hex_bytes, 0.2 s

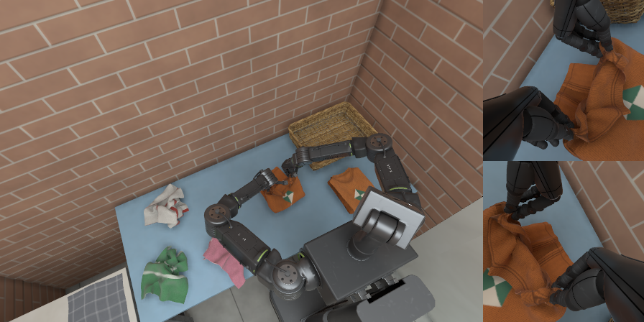R 153 1223 662, 22 96 -16, -77 27 58, 0, tips 14 30 106, 19 44 106, 3 41 106, -10 38 102, -23 40 91. L 41 1223 588, 2 96 -27, 9 -27 -96, 0, tips 11 -36 105, 18 -45 106, 4 -45 106, -11 -38 102, -23 -39 92. Base. Camera 1328, -6 85 52, 100 7 0

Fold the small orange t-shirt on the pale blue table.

86576B7997BC8027DDFFF80080080080080080080080080080080080080080080085B89379583C7E9832FFF800800800800800800800800800800800800800800800800800800
